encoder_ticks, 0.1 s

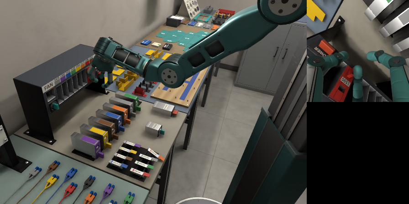R joints 28 36 63 -45 -70 -97, 558 -351 151, 28 -24 -93, 20 96 -19, 32, tips 0 -31 152, 26 15 152, -12 7 146. Torso joints 811. Base. Camera 396 551 684, -8 -81 -58, -100 5 7
2370,2458,2768,1533,1253,947,32,0,-31,152,26,15,152,-12,7,146,811,0,0,2048

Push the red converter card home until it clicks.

2374,2507,2678,1518,1281,991,56,0,-31,152,25,15,152,-43,25,155,811,0,0,2048
